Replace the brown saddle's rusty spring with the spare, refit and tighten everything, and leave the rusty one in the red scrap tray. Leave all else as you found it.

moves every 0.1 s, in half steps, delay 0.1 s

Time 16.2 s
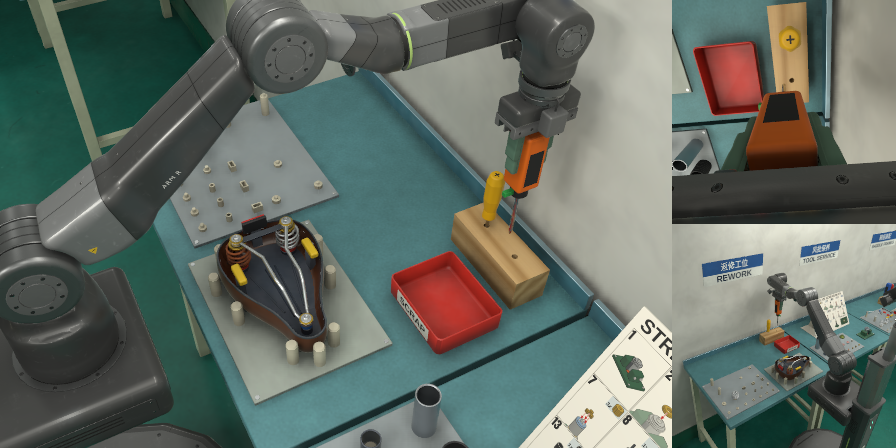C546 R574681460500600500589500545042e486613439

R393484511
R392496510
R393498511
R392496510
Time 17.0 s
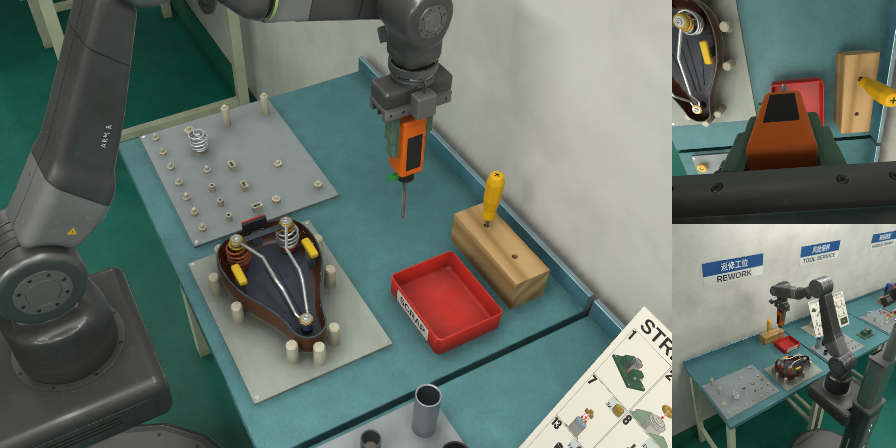C546 R528678465500600500589500546042e451582434

R394496510
R393496509
R392496510
R393496511
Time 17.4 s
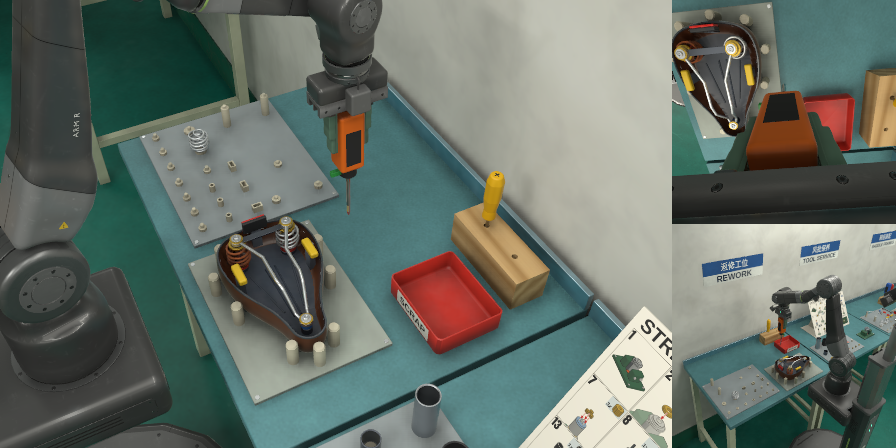C546 R505678468500600500589500546042e436575430

R396498511
R407498508
R420496506
R449498505
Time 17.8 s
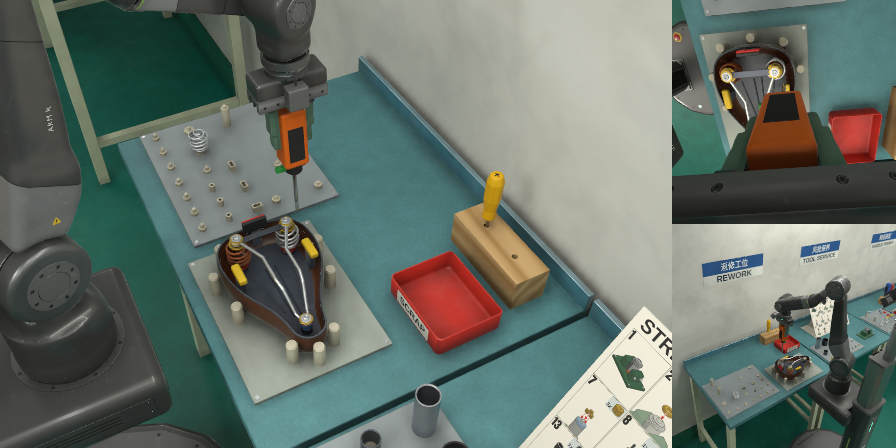C546 R484678470500600500589500546042e422570424

R474502501
R491502499
hold
hold
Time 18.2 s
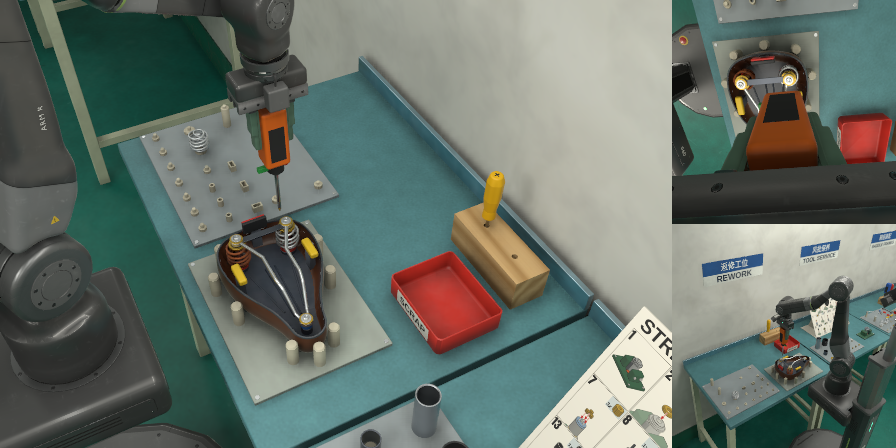C546 R479679471500600500589500546042e418569422

hold
hold
R501498498
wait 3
R505508499502500501500
R512520500
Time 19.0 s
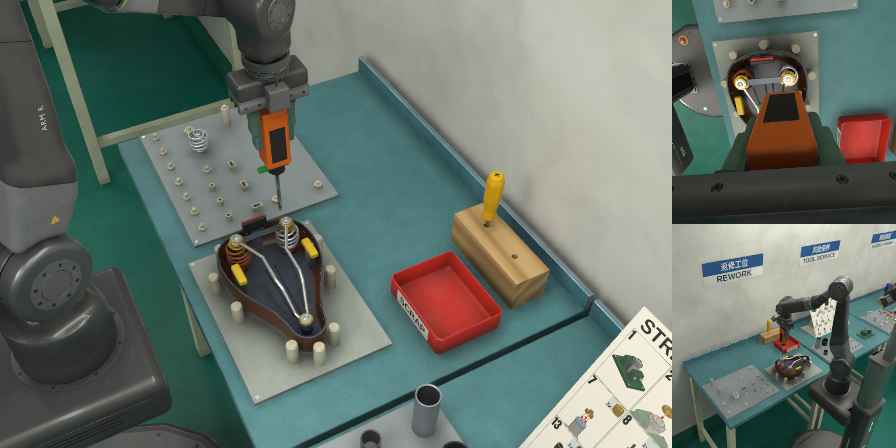C546 R479679471500600500589500546042e419569422

R512524500503500499500
R507520500
R501514498
R499510497
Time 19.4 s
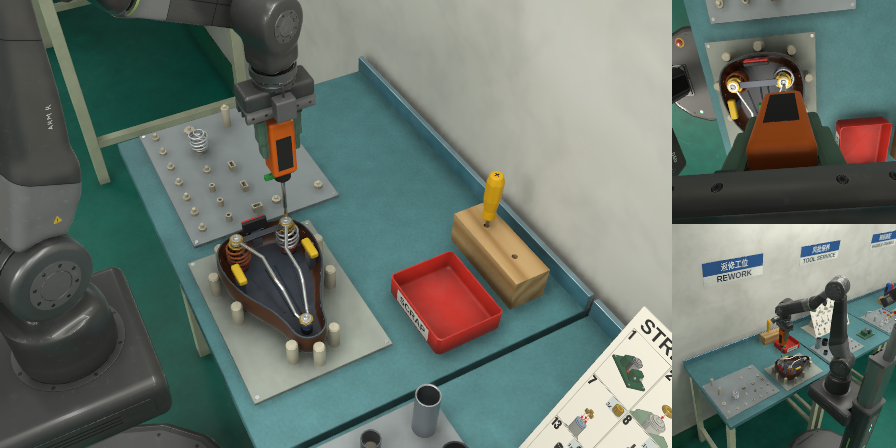C546 R481684471500600501589500546042e422570425

R499512497
R501516498
hold
R501516498500500500500
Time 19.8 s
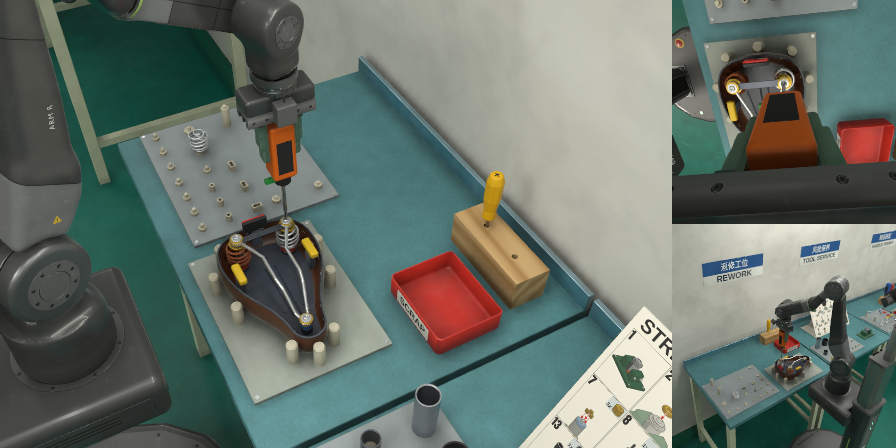C546 R481685471499600502589500545042e423570426

R501516498
hold
hold
hold
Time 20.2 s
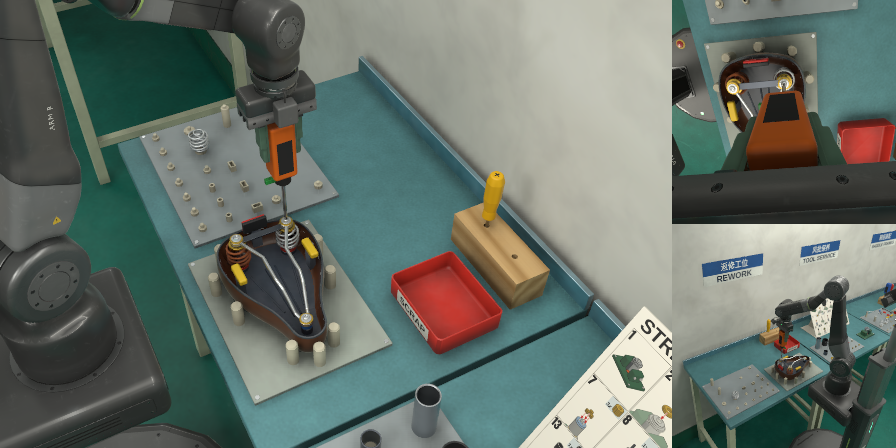C546 R481685471499600502589500545042e423571426

R500516500
hold
R500516500
hold
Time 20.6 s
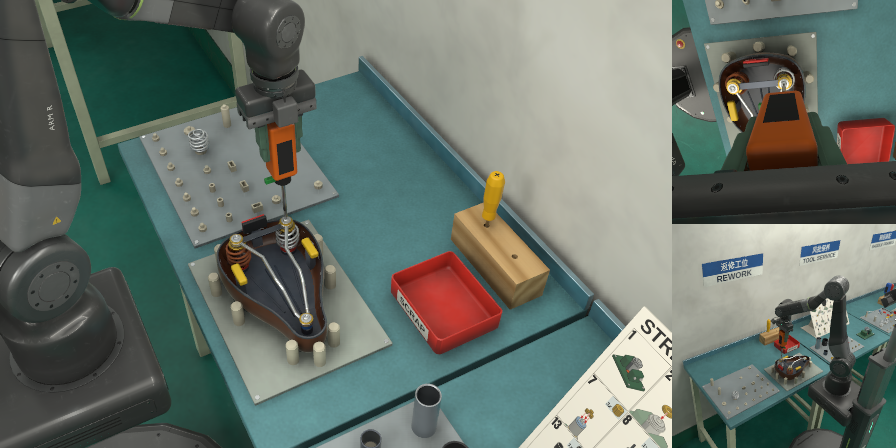C546 R481685471499600502589500545042e423571426

R498516499
hold
R501516498
R501516498
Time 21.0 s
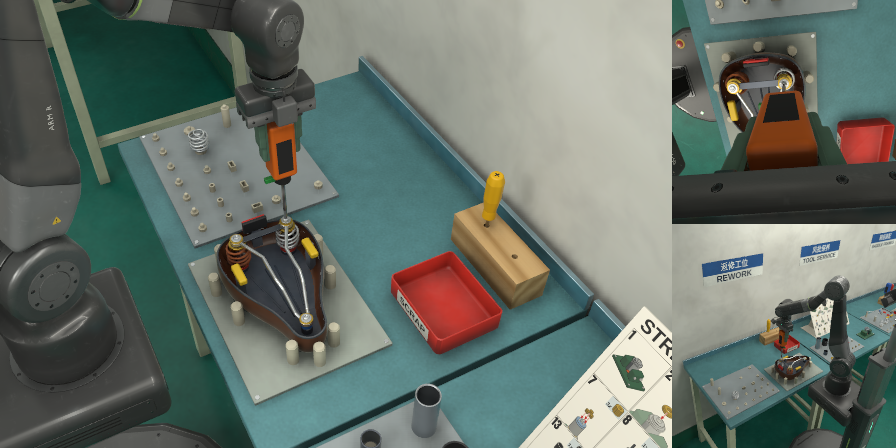C546 R481685471499600502589500545042e423570426

hold
hold
hold
R500516500
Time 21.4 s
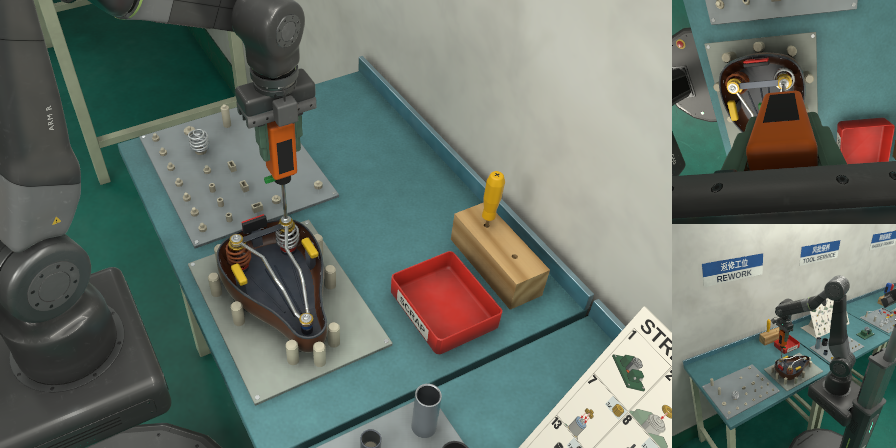C546 R481684471499600502589500545042e423570426

hold
R500516500
hold
hold
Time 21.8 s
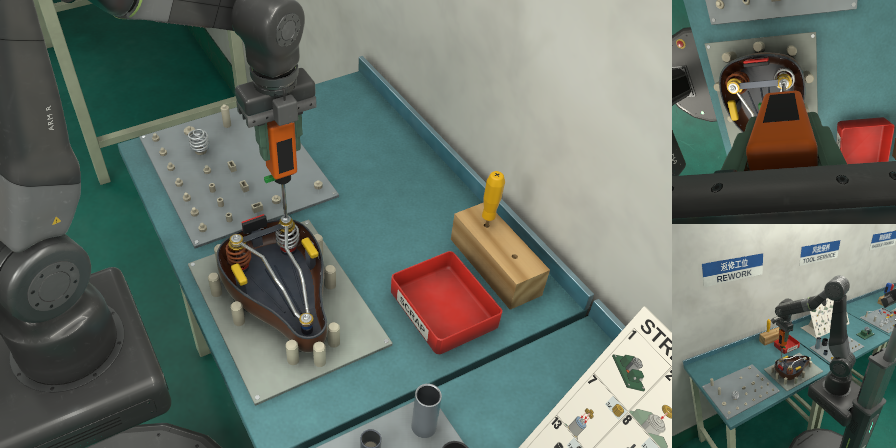C546 R481684471499600502589500545042e423570426

hold
R499516497
hold
hold
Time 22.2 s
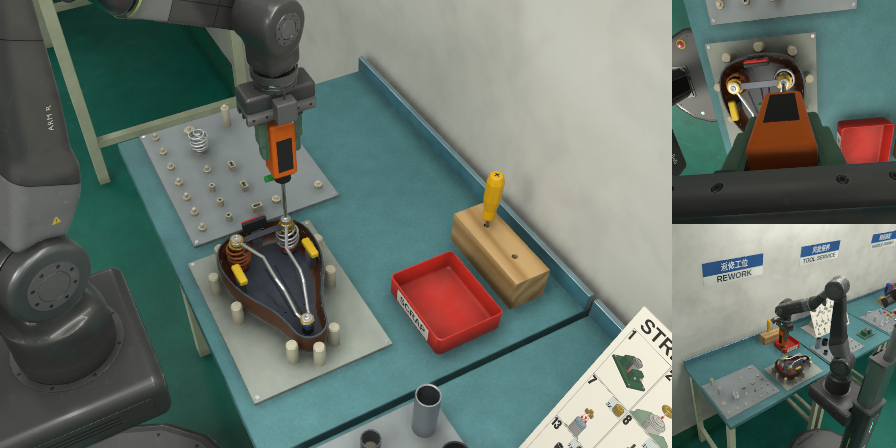C546 R481684471499600502589500545042e422570425

R500516500
hold
hold
hold
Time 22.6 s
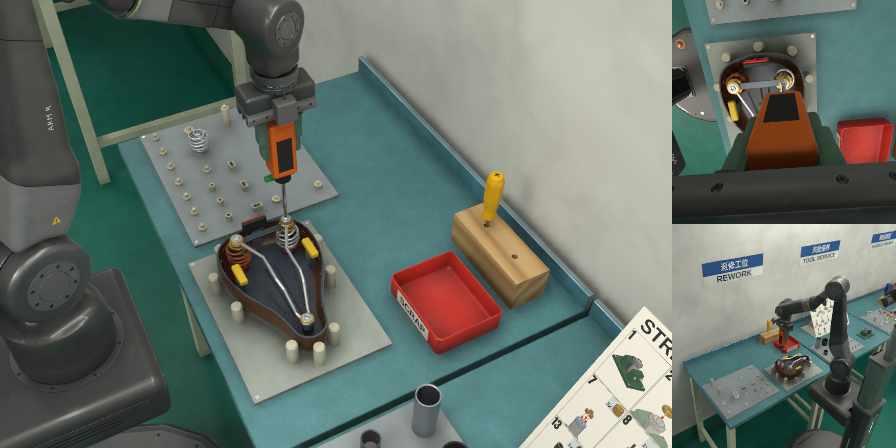C546 R481684471499600502589500545042e422570425

hold
hold
hold
hold
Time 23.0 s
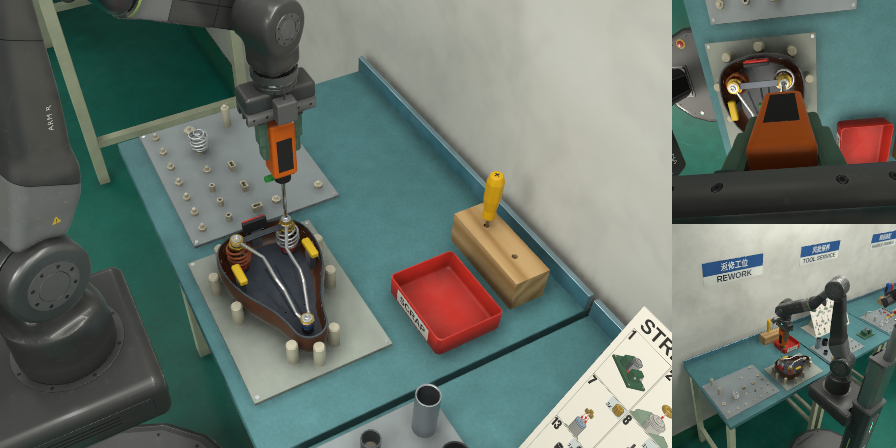C546 R481684471499600502589500545042e422570425

hold
R499506497
R499500497
R498494499
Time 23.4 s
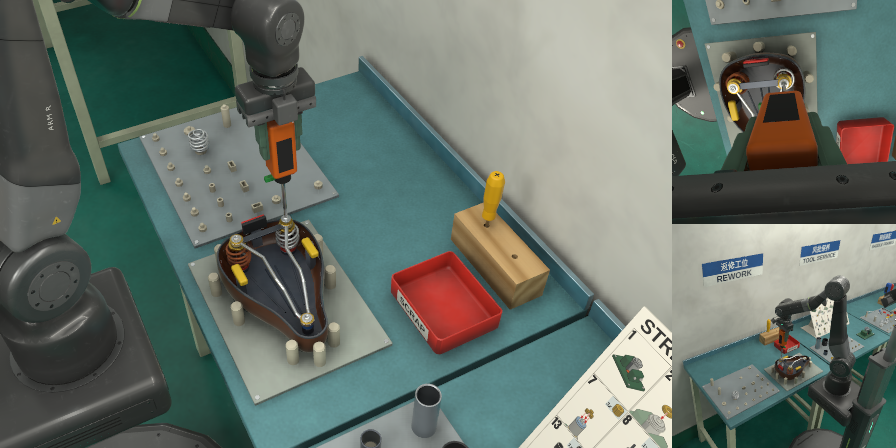C546 R481684471499600502589500545042e422570425

R500488500
R498478499
R496470495
R479472488
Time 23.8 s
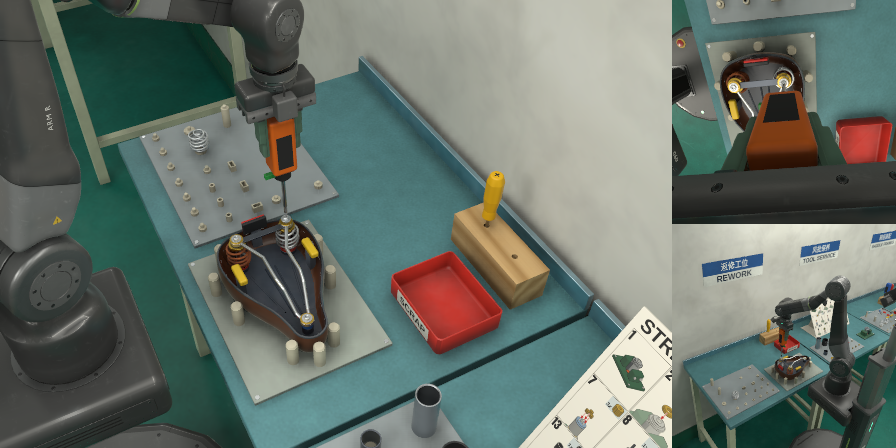C546 R481682471499600501589500545042e421570424

R459482478
R438490468
R423496461
R425498463
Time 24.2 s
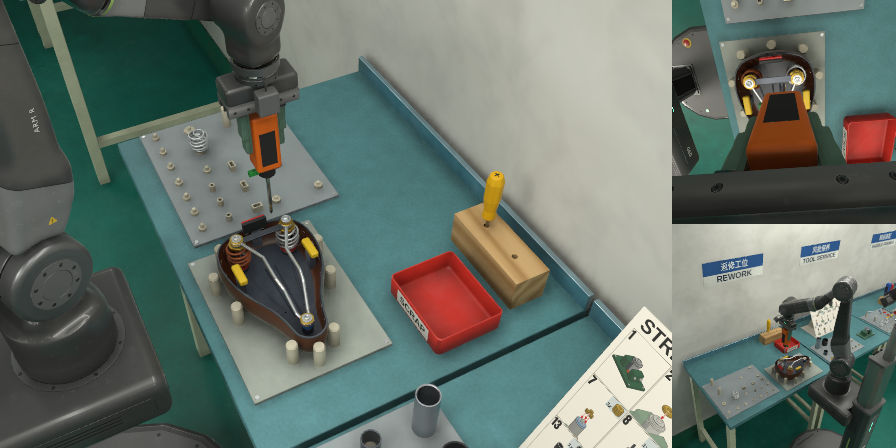C546 R473678467500600502589500545042e414568417

R439498469
R463500480
R483504490
hold
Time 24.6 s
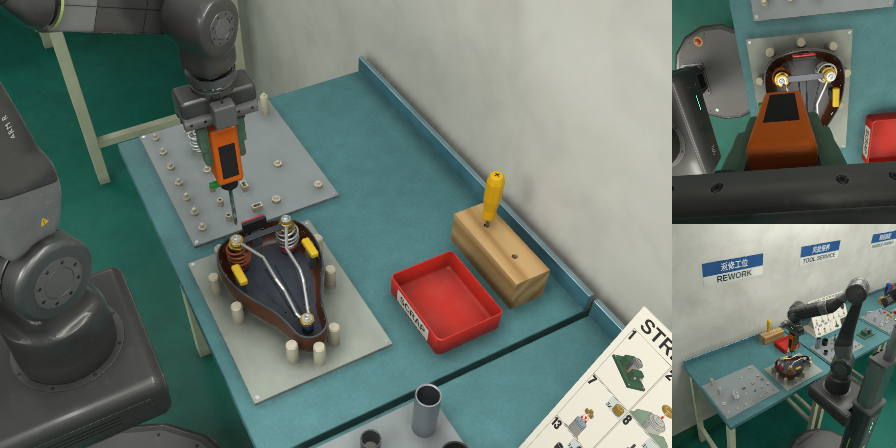C546 R460678460500600502589500545042e406567407

R498500499
hold
hold
R503510499
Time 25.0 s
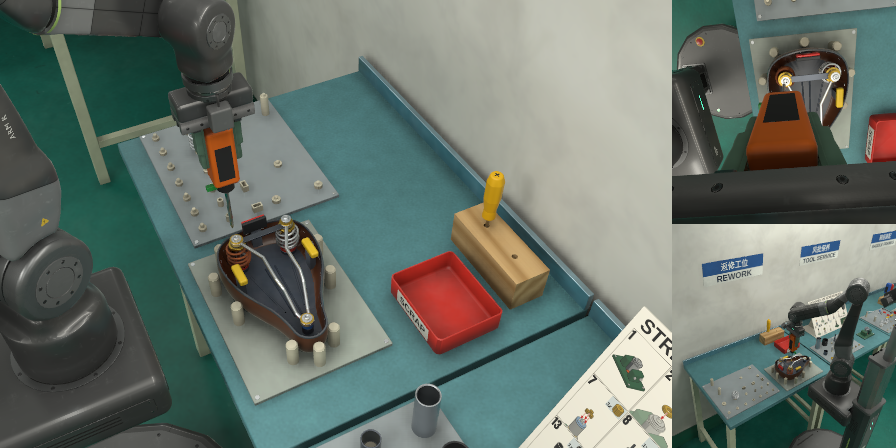C546 R459679460499600502589500545042e406567406

R505520499
R505524499
R503520499
R500516500
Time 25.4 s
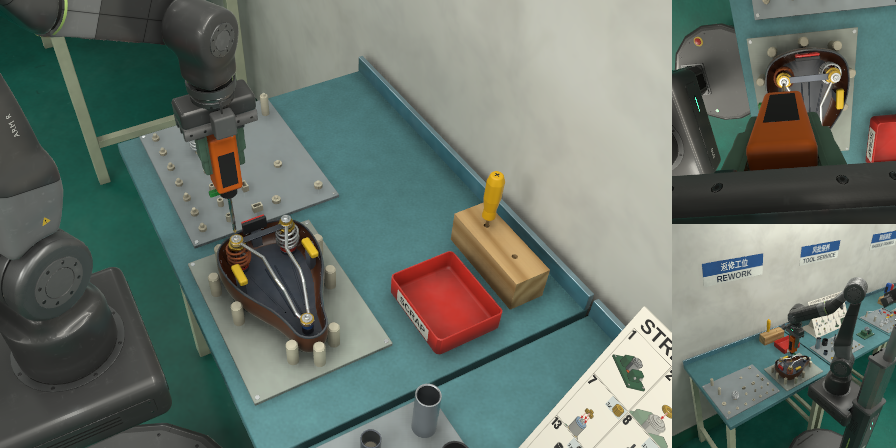C546 R460683460499600502589500545042e408567409

R500512500
R498512499
R500516500
hold
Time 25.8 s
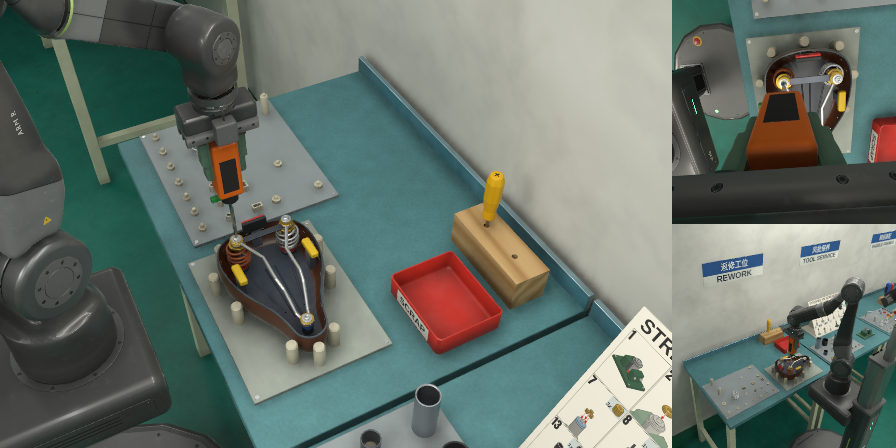C546 R460685460499600501589500545042e409567411

R500518500
hold
hold
hold
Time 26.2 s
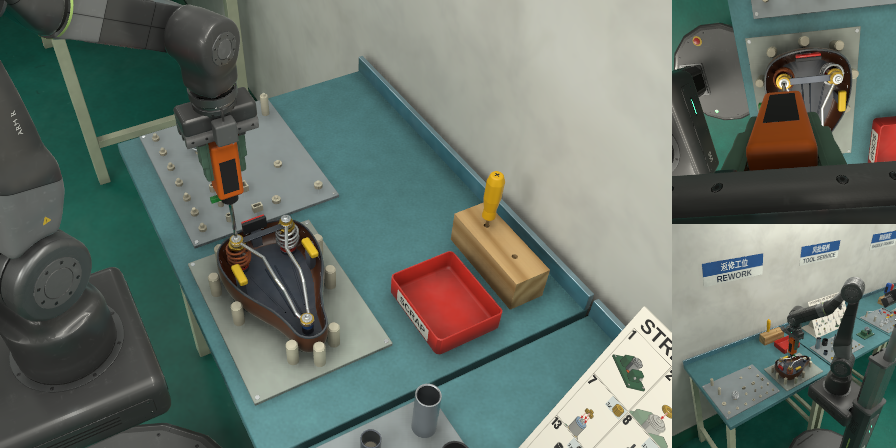C546 R460685460499600501589500545042e409567412

R500516500
hold
R500516500
hold
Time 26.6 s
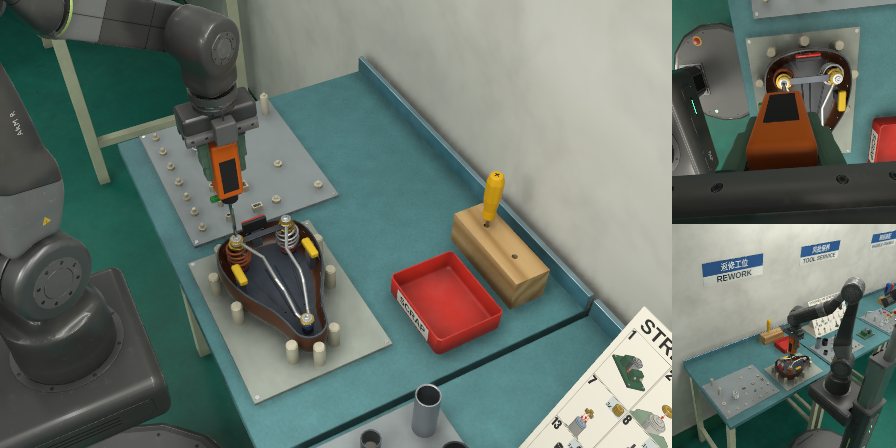C546 R460685460499600501589500545042e409567411

R500516500
hold
R500516500
hold
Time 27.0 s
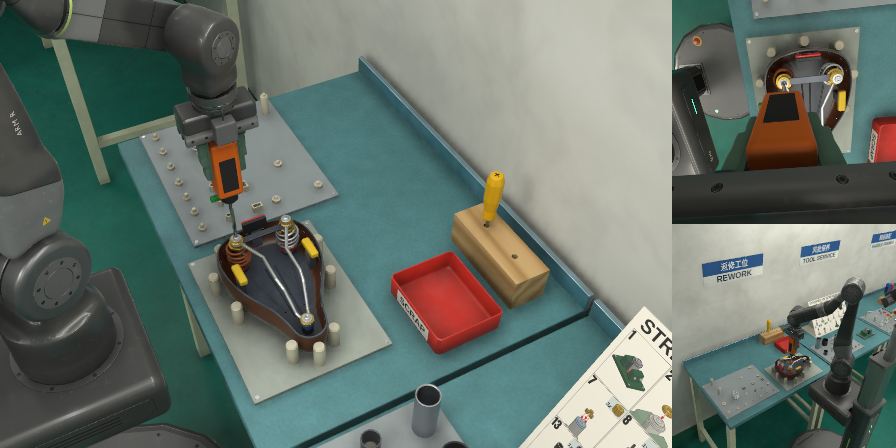C546 R460685460499600501589500545042e409567411

hold
hold
R500516500
hold
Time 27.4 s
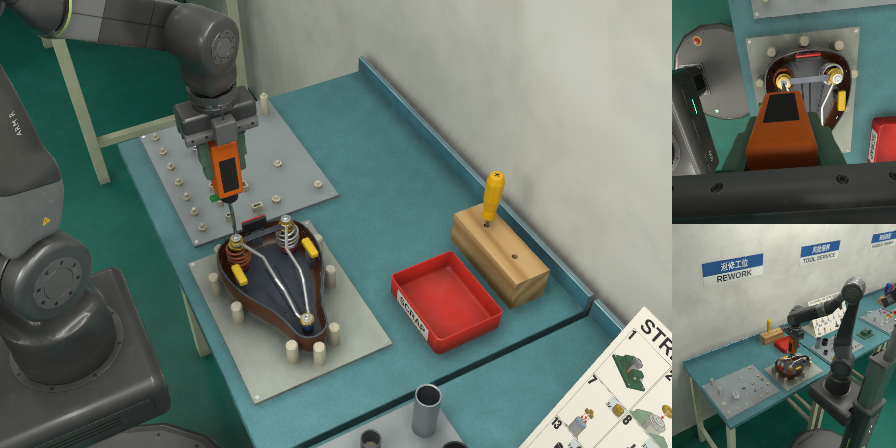C546 R460685460499600501589500545042e409567411

hold
R500516500
hold
hold
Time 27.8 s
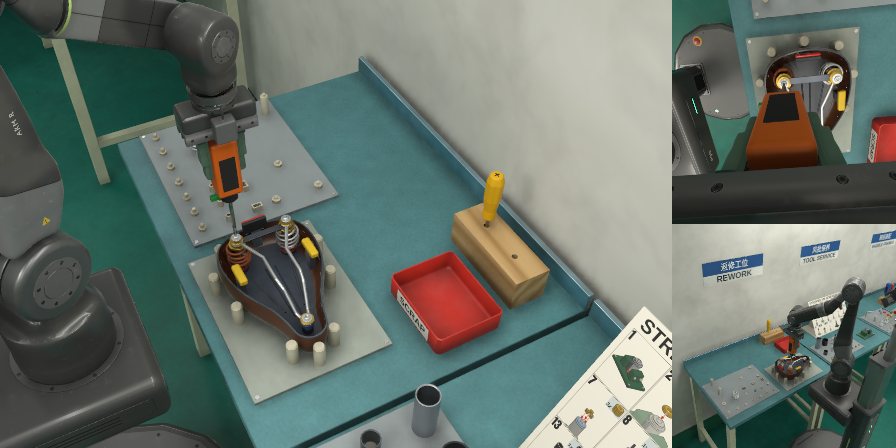C546 R460684460499600501589500545042e409567411

hold
hold
R501516498
hold
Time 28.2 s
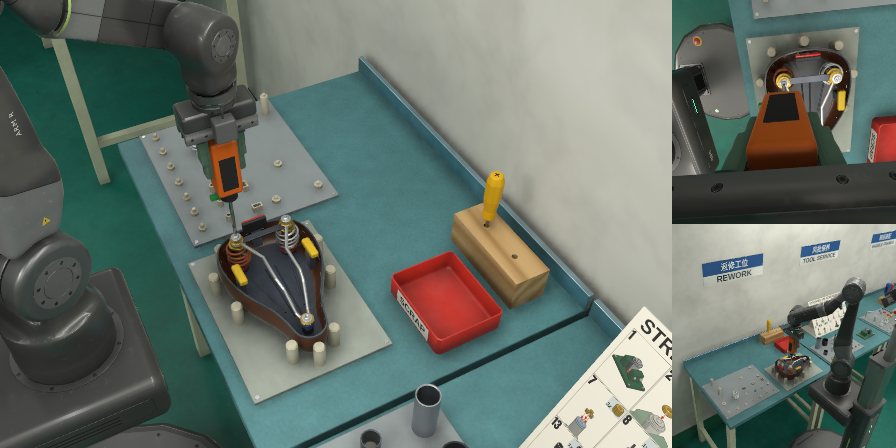C546 R460684460499600501589500545042e409567411

hold
R500516500
hold
hold
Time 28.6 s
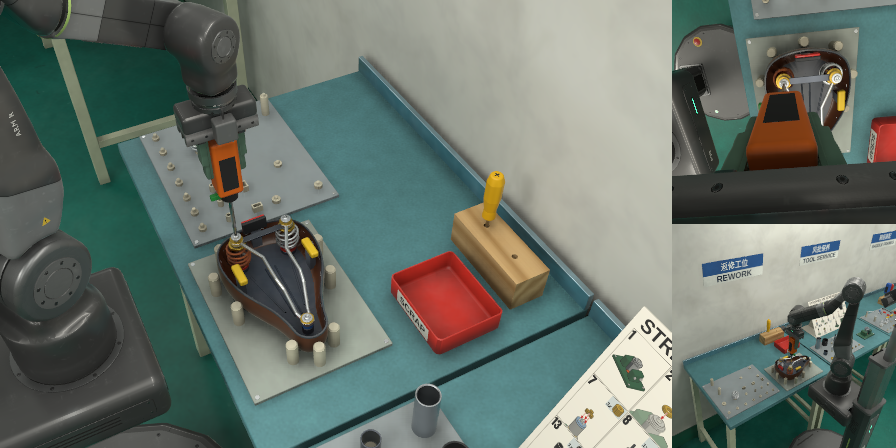C546 R460684460499600502589500545042e408567411

hold
hold
hold
hold
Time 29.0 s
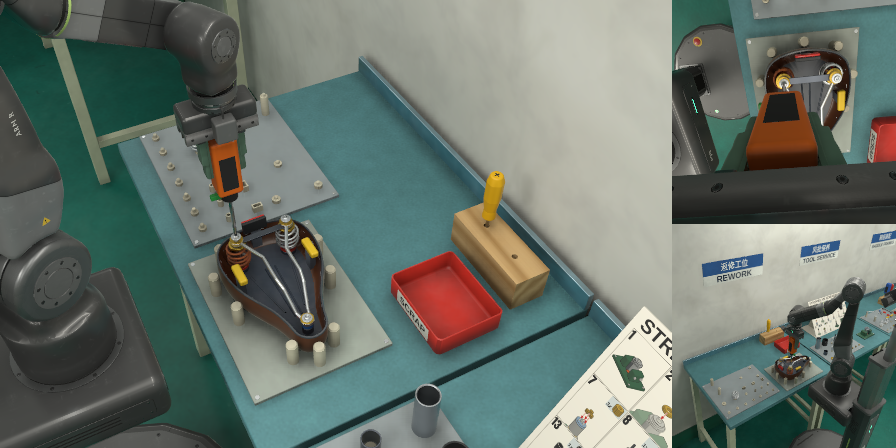C546 R460684460499600502589500545042e408567411

hold
hold
R500508500
R500500500
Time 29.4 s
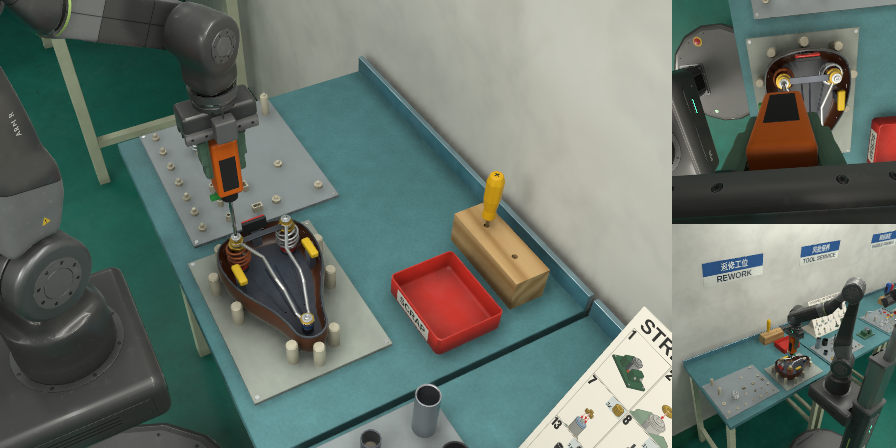C546 R460684460499600502589500545042e408567411

R501496498
R501490498
R498476499
R502468497
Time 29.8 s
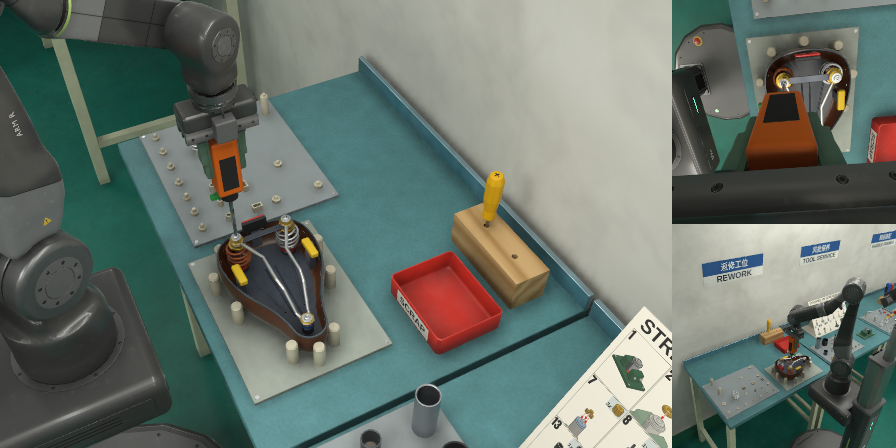C546 R460683460499600501589500545042e408567410

R517472480
R532484461
R551492442
R562496430
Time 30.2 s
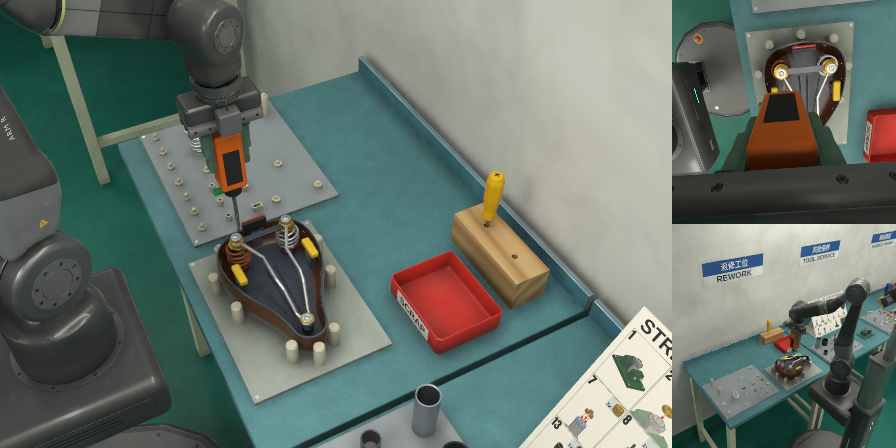C546 R464678456499600502589500545042e406567406

R566498423
R567500421
R567502421
R565508425
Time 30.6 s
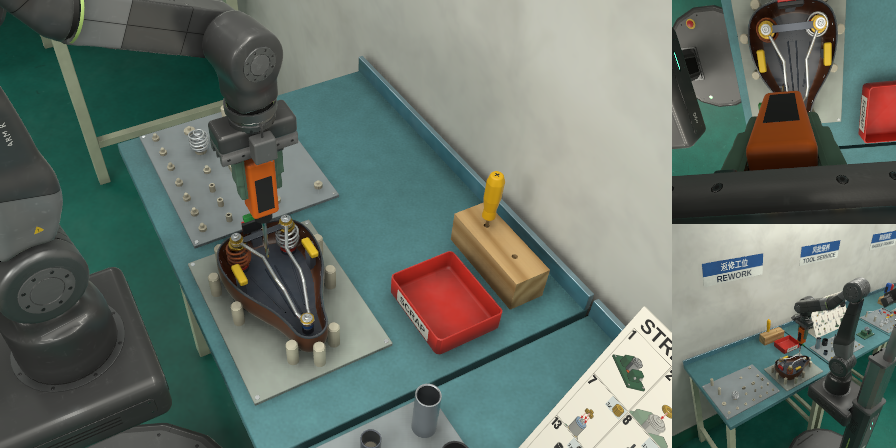C546 R478678440499600502589500545042e409567407

R553530438
R538550455
R520550477
R507536492
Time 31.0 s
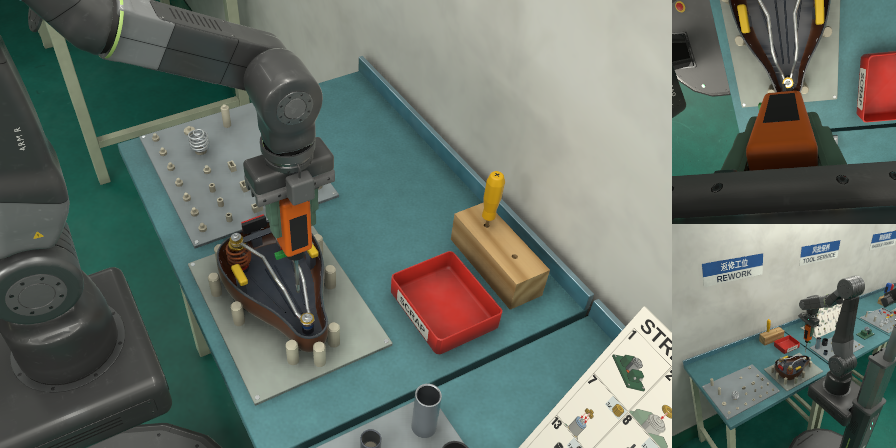C546 R489684427499600502589500545042e419568411

R498518499
hold
hold
hold
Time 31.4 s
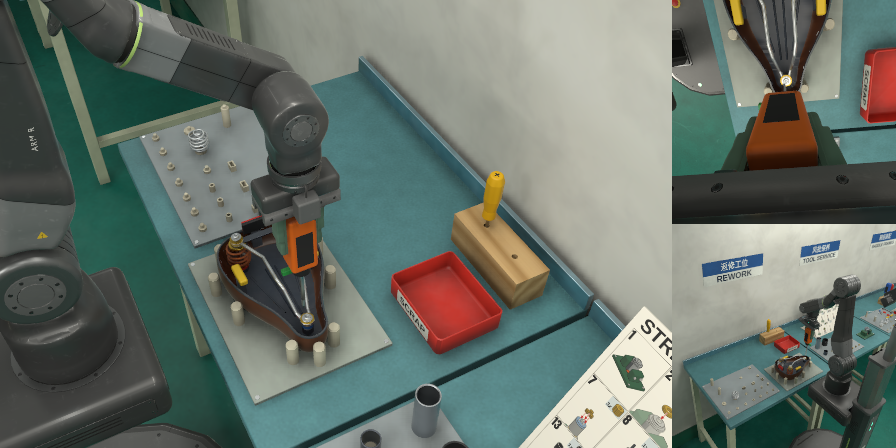C546 R490689426499600502589500545042e423569412

R500498500
hold
hold
R499498502
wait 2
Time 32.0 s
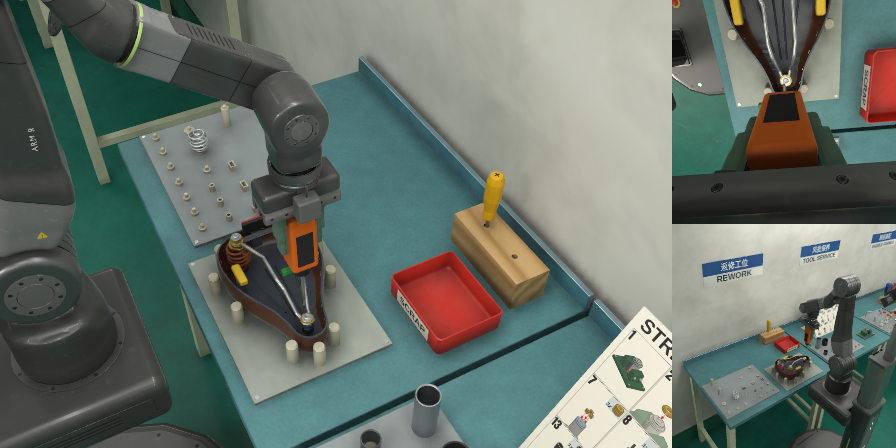C546 R491690426499600502589500545042e424569413

R498498499
R498500499
R500510500
R504520500
R504522500
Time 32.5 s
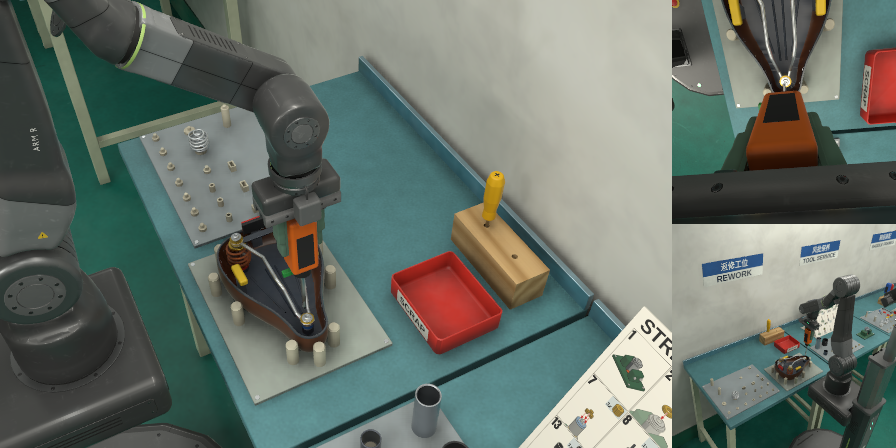C546 R491691426499600502589500545042e424569413

R502520501
R500516500
R498512499
R498512499
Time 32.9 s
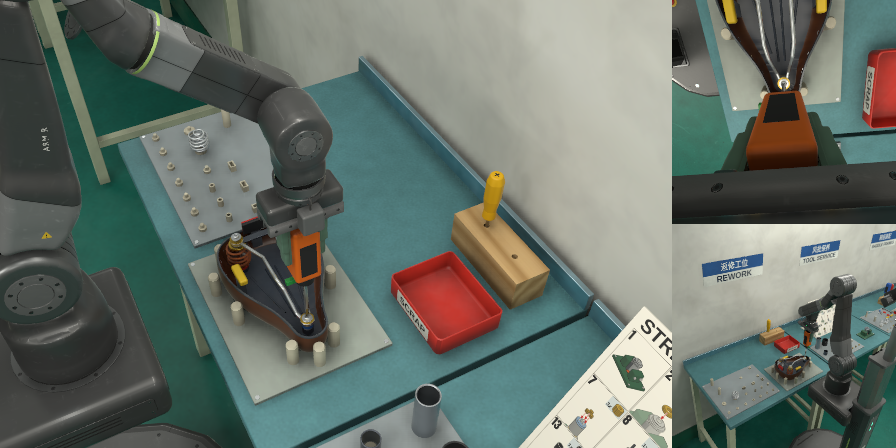C546 R492696426499600501589500545042e429570415

R497516501
R497518501
hold
hold
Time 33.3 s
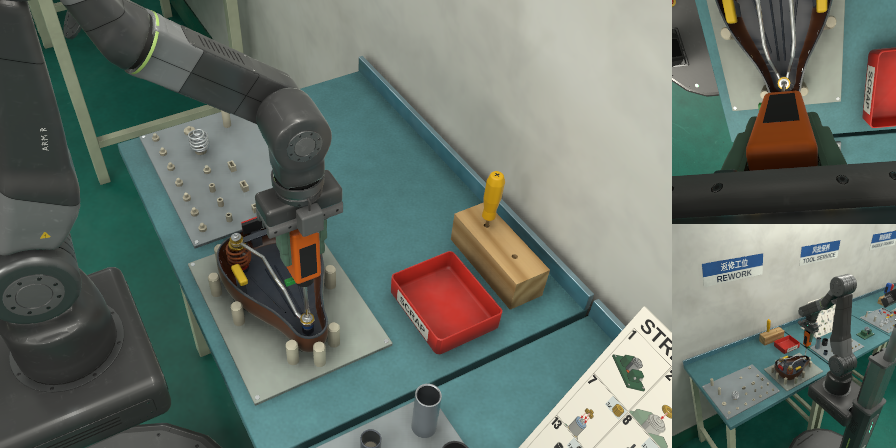C546 R491696426500600501589500545042e429570415

hold
hold
hold
hold
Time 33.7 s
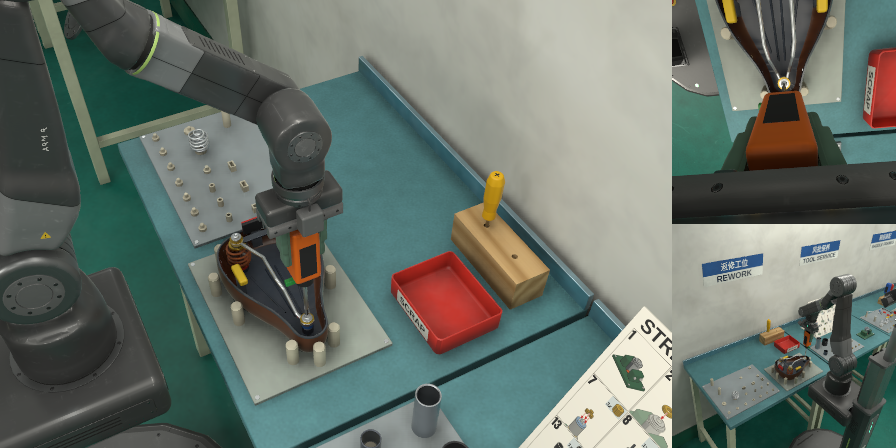C546 R491696426499600501589500545042e429570415

hold
R500516500
hold
hold
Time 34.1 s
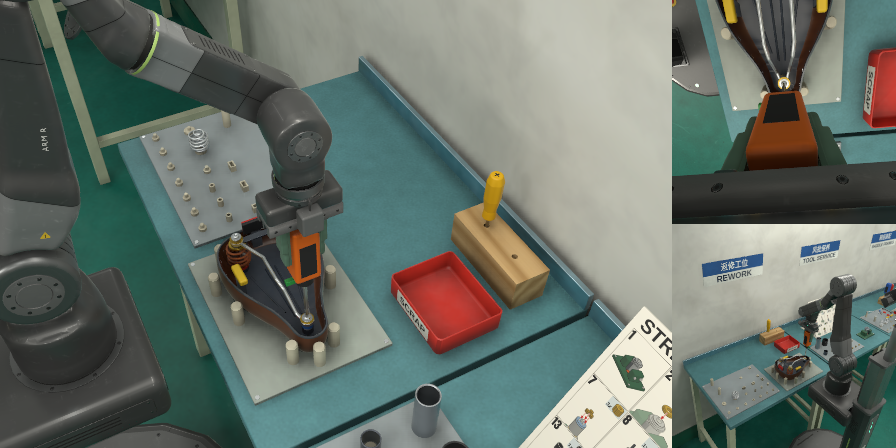C546 R492696426499600501589500545042e429570415

R499516502
hold
hold
hold
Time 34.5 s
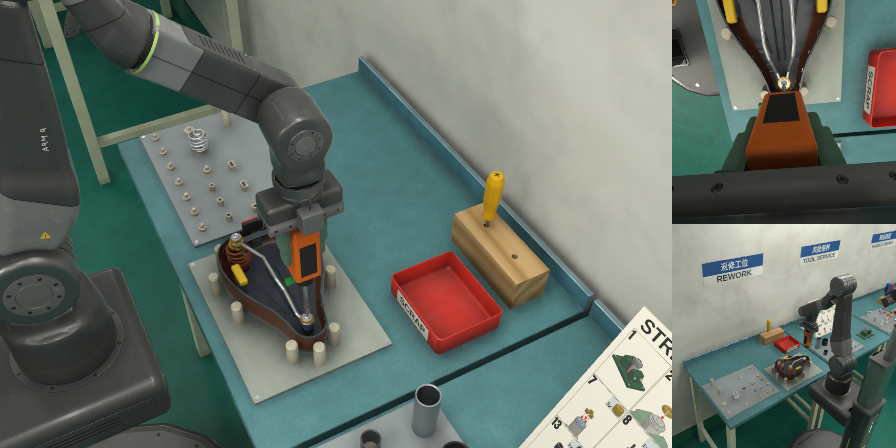C546 R491696426499600501589500545042e429570415

hold
hold
R500518500
R500518500
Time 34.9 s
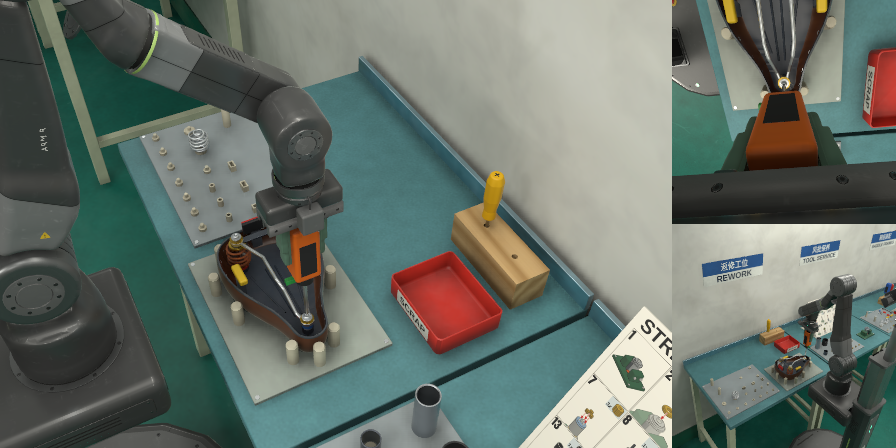C546 R491695426499600501589500545042e429570415

hold
R499518502
hold
hold
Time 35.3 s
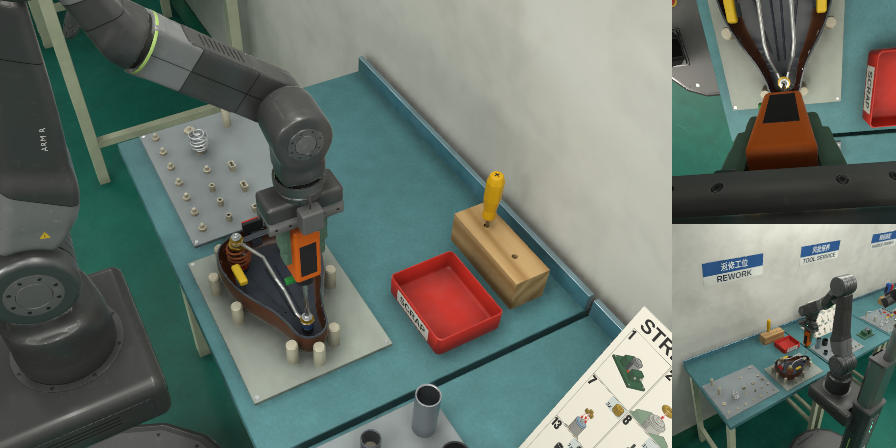C546 R492695426499600501589500545042e429570415

R500518500
hold
hold
hold
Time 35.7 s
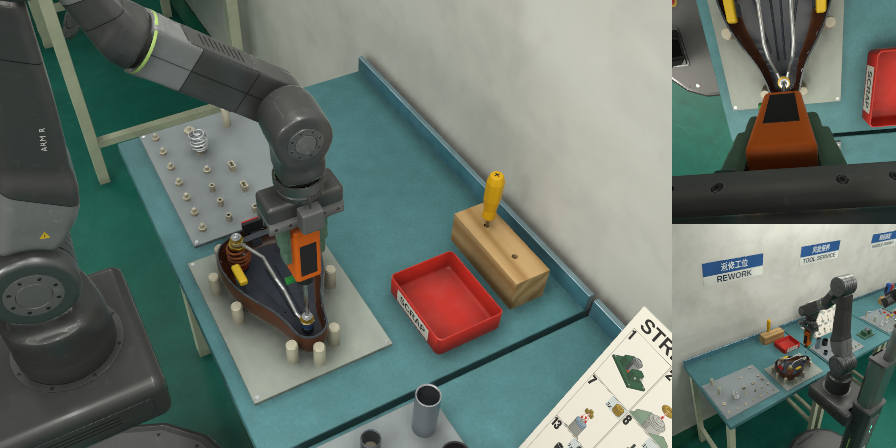C546 R492695426499600501589500545042e429570415

hold
R497518501
hold
hold
